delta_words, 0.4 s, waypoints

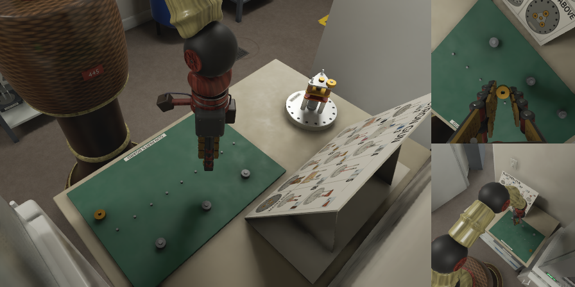R -2 558 409, -1 100 0, 3 0 -100, 22. Base. Camera 666, 2 78 63, 100 -2 0

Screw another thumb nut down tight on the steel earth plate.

R right 62 up 18 away 57 ccw 35 close 22 B500500500
